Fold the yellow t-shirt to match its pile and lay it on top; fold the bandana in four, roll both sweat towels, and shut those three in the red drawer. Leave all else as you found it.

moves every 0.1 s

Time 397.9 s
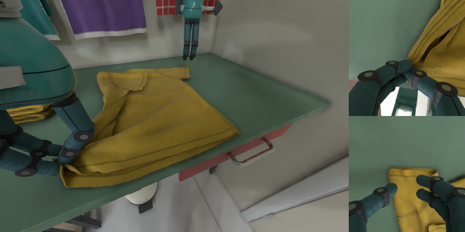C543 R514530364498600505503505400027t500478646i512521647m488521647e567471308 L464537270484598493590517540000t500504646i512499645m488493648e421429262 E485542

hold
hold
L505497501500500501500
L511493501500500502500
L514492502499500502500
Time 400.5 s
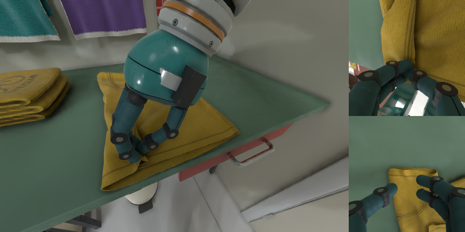C543 R514530364498600505503505400027t500478646i512521647m488521647e566471307 L488540276457588481581547535000t500504646i512501644m488492648e458441273 E485542

Lt500512499i500486501m500491499
Lt500515500i500486502m500491499
Lt500513501i500488502m500491500
Lt500505501m500496500
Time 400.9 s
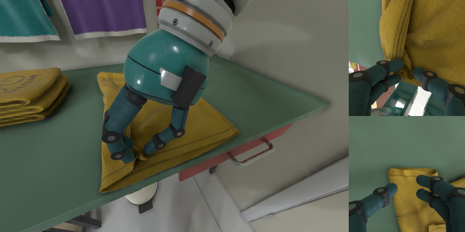C543 R514530364498600505503505400027t500478646i512521647m488521647e566471307 L488539276457588481581547535017t500518645i512486646m488484646e458441272 E485542

hold
Lt500499500
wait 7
L506487503502501496500t500504500i500495500m500496500
L512476506503502492500
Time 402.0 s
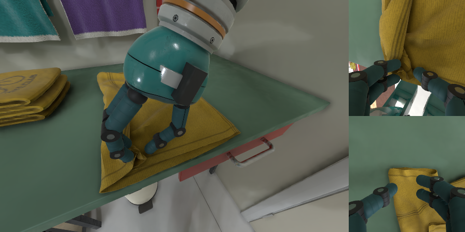C543 R514531364498600505503505400027t500478646i512521647m488521647e566471307 L490537276459589482582545535019t500519645i512483647m488482646e458439272 E485542

L511478506502507491500
L508488504501511491500
L507491504500513490500
L507491505500514490500
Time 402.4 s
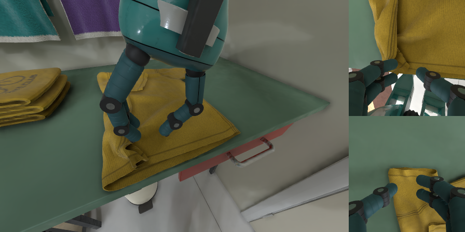C543 R514530364498600505503505400027t500478646i512521647m488521647e566471307 L494530279470595489592532524026t500522645i512479647m488479646e452434271 E485542

L508491506500514491500
L509491506500513491500
L510492506500513490500
L511494507500514490500
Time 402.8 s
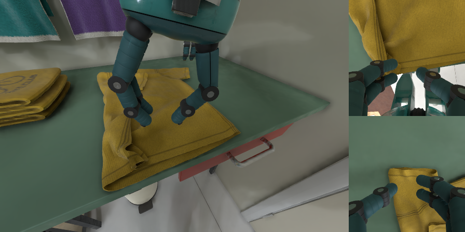C543 R514530364498600505503505400027t500478646i512521647m488521647e566471307 L498527281482598494598518504026t500522645i512479647m488479646e446433270 E485542

L511496507500514491500
L511498506500514493500
L513499506500515495500
L514500506500516497500e507504502
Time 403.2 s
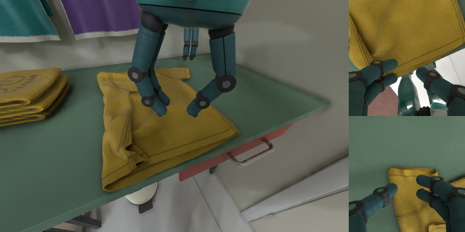C543 R514530364498600505503505400027t500478646i512521647m488521647e567471307 L504526284492600497598507481026t500522645i512479647m488479646e443435271 E485542

L515500506500516498500
L516500506500516498500
L516500506500517497500
L517500507500517497500
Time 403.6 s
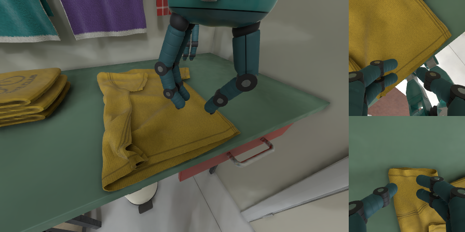C543 R514530364498600505503505400027t500478646i512521647m488521647e566471307 L511526287495600498590504457026t500522645i512479647m488479646e447438272 E485542

L517500507501516498500
L516501506501516498500
L515500505500516498500
L514500505500516498500
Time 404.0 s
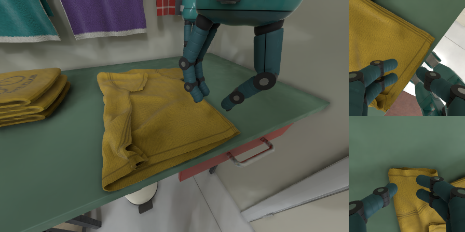C543 R514530364498600505503505400027t500478646i512521647m488521647e566471307 L518526290498600500577502436026t500522645i512479647m488479646e452442273 E485542

L516501505500516498500
L518503505500517498500
L518506505500517499500
L517510505500516500500
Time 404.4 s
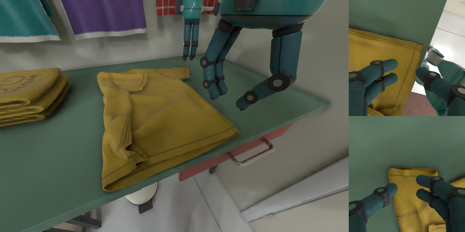C543 R514530364498600505503505400027t500478646i512521647m488521647e566471307 L525527292500600500558500419026t500522645i512479647m488479646e457446274 E485542

L515513504500516500500
L513513503501515500500
L508508502501510500500
hold
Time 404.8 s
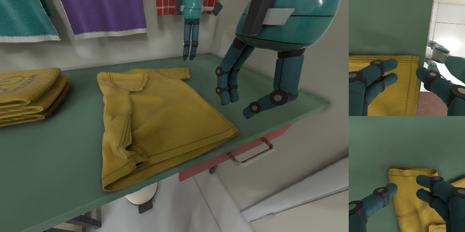C543 R514530364498600505503505400027t500478646i512521647m488521647e566471307 L531532294499600500540500409026t500522645i512479647m488479646e463451274 E485542

hold
L499500500
R500501500 L500501500
R501506503499501500500 L500505500500499500500
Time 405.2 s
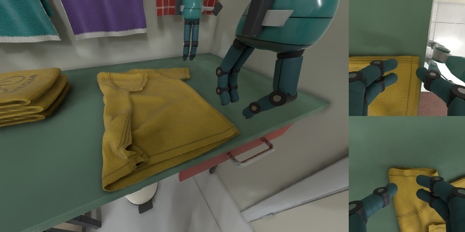C543 R514530364498600505503505400027t500478646i512521647m488521647e566471307 L531532294499600500540500408026t500522645i512479647m488479646e463451274 E485542

R502511506499503500500 L500510500500498500500
R502514507499504500500 L500513500500498500500
R502514506499504500500 L500513500500498500500
R501515504500503500500 L500513500
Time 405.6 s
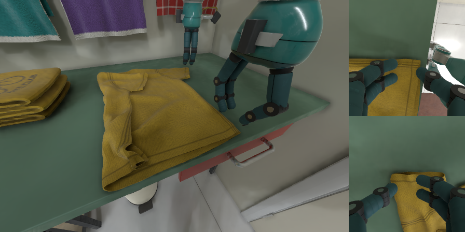C543 R515536367498600503498503400027t500478646i512521647m488521647e563474307 L530537294499600500543500410026t500522645i512479647m488479646e464454274 E485542

R500515502500502500500 L500512500
R501515500 L500512500
R500514500 L500512500
R500509500 L500508499500499500500
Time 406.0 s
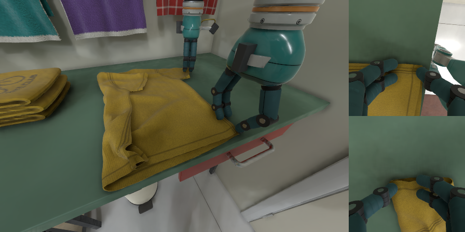C543 R515543367498600503496503400027t500478646i512521647m488521647e561477307 L530543294499600500543500410026t500522645i512479647m488479646e464457275 E485542

R500503500
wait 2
R500501500 L500502500t500501500m500499501
L500503500
R500501500 L500504500
hold
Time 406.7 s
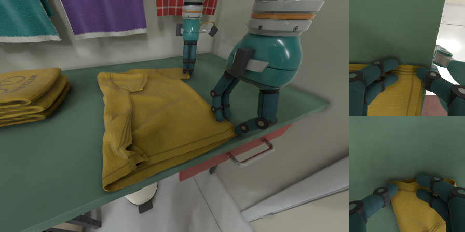C543 R515544367498600503496503400026t500478646i512521646m488521646e561478306 L530543294499600500544501410026t500522645i512479647m488479646e465458275 E485542

hold
R500501501
Lt500500501m500499502
Lm500498502
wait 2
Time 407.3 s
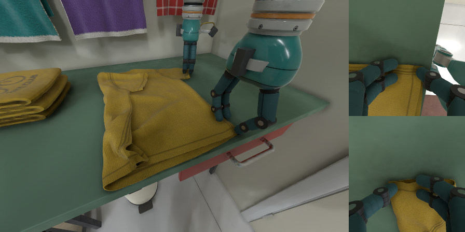C543 R515544367498600503496503400026t500478646i512521646m488521646e561478307 L531543294499600500544501410026t500522646i512479647m488479646e465458275 E485542

R500501500t500505500i500496501m500497501e501496501 L500504501t500496500i500504500m500503501
Ri500496500m500496500 L499504501t500495500i500505500m500505500
R500501500t500506500i500495500m500495500 L499504502t500494500i500505500m500505500
R500501499t500505500i500495500m500495500 L499504502t500495500i500505500m500505500
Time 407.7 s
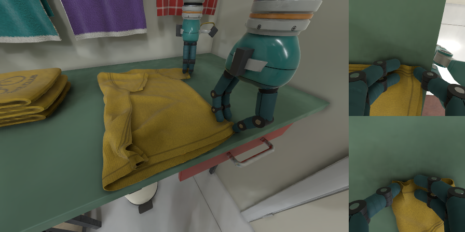C542 R515544367498600503496503400018t500483646i512517646m488517646e561477307 L530543295499600500544501410017t500517645i512483647m488483646e465458275 E485542

Rt500505500i500495500m500496500 L499504502t500495500i500505500
R501501500t500505500i500495500m500496500 L499504502t500495500i500505500m500504501
Rt500505500i500495500m500496500 L499503502t500496500i500505500m500503501
R500501499t500505500i500495500m500496500 L499503502t500496500i500505500m500503501
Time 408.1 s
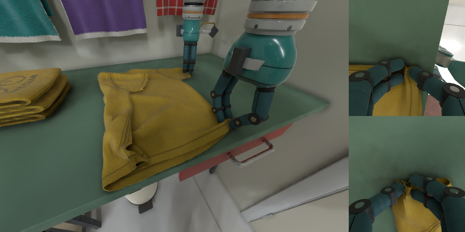C543 R515544367498600503496503400007t500488646i512512646m488512646e562477307 L530543296499600500544500410005t500511645i512489647m488488646e464458275 E485542

Rt500506500i500495500m500496500 L499504502t500496501i500505500m500504501
R500501499t500506499i500495500m500496500 Lt500496501i500505500m500504501
Rt500506499i500495500m500496500 L499504501t500498500i500505500m500504500
Rt500506499i500494500m500495500 Lt500500499i500506500m500501500
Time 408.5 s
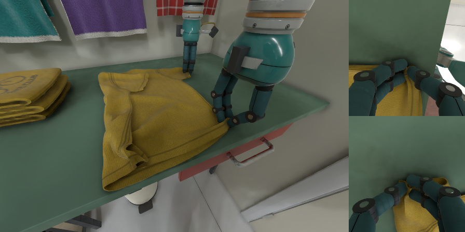C542 R515544366498600503496503400000t500492646i512508647m488509647e563477307 L530543296499600500544500410000t500509646i512493647m488491647e464458275 E485542

Rt500502499i500494499m500495500 Li500507499
Ri500498499m500494500 Lt500493498i500505498m500504499
Rm500493499 Lt500485494i500509495m500510496
Ri500497499m500497499 Lt500478489i500515491m500516493
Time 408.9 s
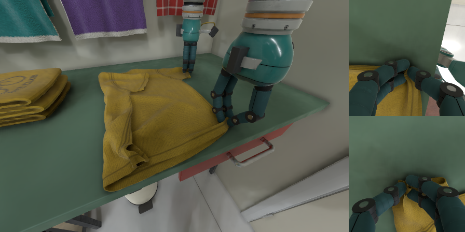C542 R515543366498600503496503400000t500491647i512507647m488506648e563477307 L530543296499600500544500410000t500508645i512496647m488492646e464458275 E485542

Rt500512495i500490496m500492496 Lt500478487i500517490m500517492
Rt500520490i500484493m500486493
Rt500525486i500481490m500482490 Lt500479488
hold
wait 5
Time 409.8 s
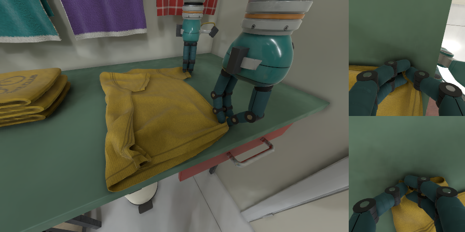C543 R515544366498600503496503400000t500493646i512505647m488505647e563477307 L530543296499600500544500410000t500506645i512496646m488494646e464458275 E485542

R499492499500499500500 L497496499501500496500
R497483498500497499500 L495489498503500493500
R494478498500497500500 L494487498503500493500e478485501
R492479496500496500500 L494489497503500493500i500515492
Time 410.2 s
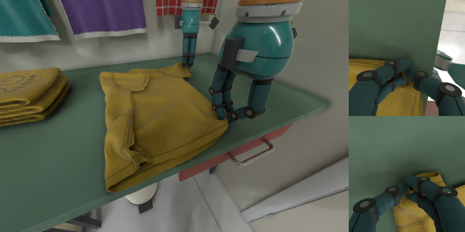C543 R514537365498600504499504400000t500493646i512505647m488505646e564474307 L528539295507600504544500410000t500506644i512497646m488494646e458454275 E485542

R491482495500495500500 L494493496503501494500
R488482494500494500500 L494494497502501494500
R486485494500494500500 L493496497501500495500
R484486493500495500500 L493497497502500495500
